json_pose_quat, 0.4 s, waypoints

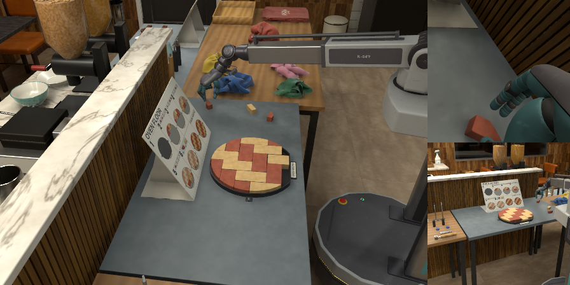R 888 -3 859, 0 0 -100, 77 64 1, 35, tips 15 23 122, 24 73 123, 7 73 123, -8 31 78, -18 32 70. Base. Camera 280 1451 1745, 30 -75 -59, -93 -36 -2
{"arm": {"position": [0.888, -0.003, 0.859], "rotation": [0.001, 0.424, 0.905, 0.003], "gripper": 0.035, "thumb": [0.015, 0.023, 0.122], "index": [0.024, 0.073, 0.123], "middle": [0.007, 0.073, 0.123], "ring": [-0.008, 0.031, 0.078], "little": [-0.018, 0.032, 0.070]}, "base": [0.000, 0.000, 0.000]}

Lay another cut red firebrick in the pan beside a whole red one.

{"arm": {"position": [0.892, 0.000, 0.828], "rotation": [0.001, 0.419, 0.908, 0.002], "gripper": 0.031, "thumb": [0.015, 0.026, 0.122], "index": [0.024, 0.069, 0.123], "middle": [0.007, 0.070, 0.123], "ring": [-0.008, 0.031, 0.077], "little": [-0.017, 0.032, 0.071]}}
